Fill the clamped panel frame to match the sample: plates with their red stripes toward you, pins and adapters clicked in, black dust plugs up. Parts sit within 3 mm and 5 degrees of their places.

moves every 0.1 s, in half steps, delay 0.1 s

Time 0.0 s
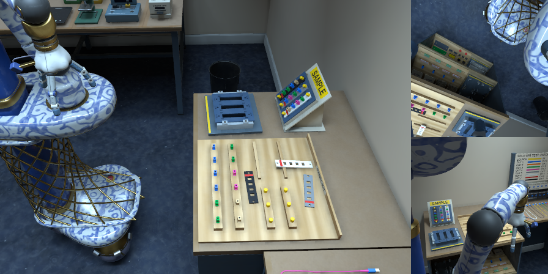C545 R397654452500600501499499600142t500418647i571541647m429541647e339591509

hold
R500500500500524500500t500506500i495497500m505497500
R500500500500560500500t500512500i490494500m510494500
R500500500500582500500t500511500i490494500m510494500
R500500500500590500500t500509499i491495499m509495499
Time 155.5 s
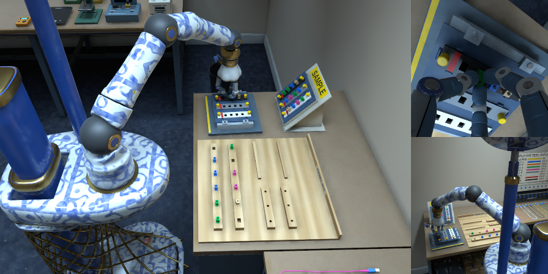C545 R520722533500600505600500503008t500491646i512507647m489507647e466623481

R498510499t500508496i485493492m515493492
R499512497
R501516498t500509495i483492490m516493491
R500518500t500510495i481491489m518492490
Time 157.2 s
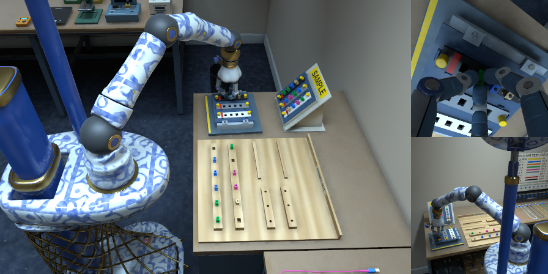C545 R520723533500600505600500503009t500490646i512507647m489507647e466624481

Rt500499500i501500500m500500499
Rt500498500i501500500m499500500
R500496500t500498499i501501499m499501499
R501482498t500498499i501501499m498501499
R499468491t500494500i504503499m495503499
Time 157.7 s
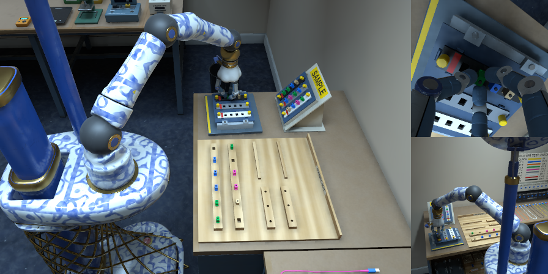C545 R520722533500600505600500503013t500488646i514508647m487508647e466623481

R498472463t500492501i505503500m494503500
R501486432i504502500m496502500e487460470
R501494409497502501500
R498496397
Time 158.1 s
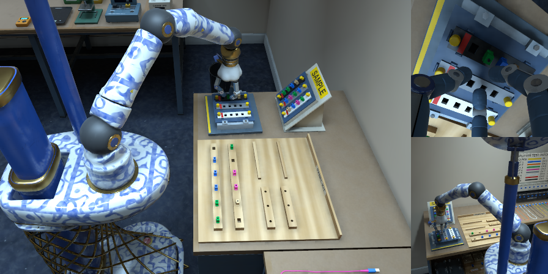C545 R520718525500600505600500503025t500480647i518511647m482510646e464617476

R500496394496502501500
R500498394
R498500393
R498502393496500501500
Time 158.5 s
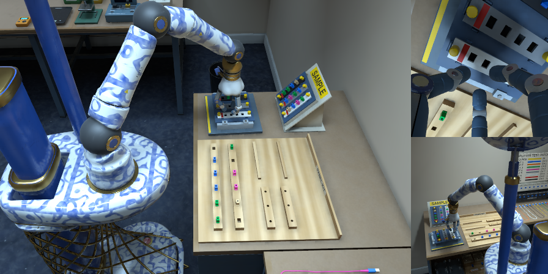C545 R520717499500600503600500501026t500480647i519511647m482510646e462606463

R499504396496502501500
R501508403
R500518415497502501500
R499528432496500501500
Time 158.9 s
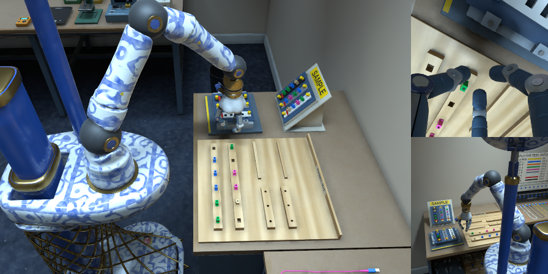C545 R520719477501600502600499500026t500479647i519511647m482510646e463602454

R500536460496500501500
R500540483
R500534494
R499524497
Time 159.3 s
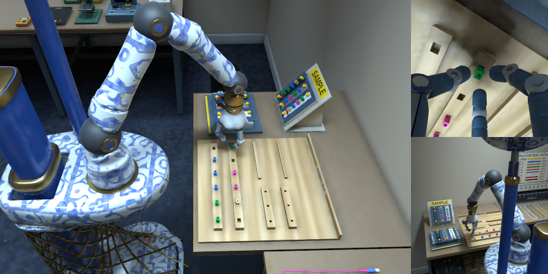C545 R520727469500600500600500500026t500479647i519511647m482510646e467604454

hold
R499502502
hold
hold
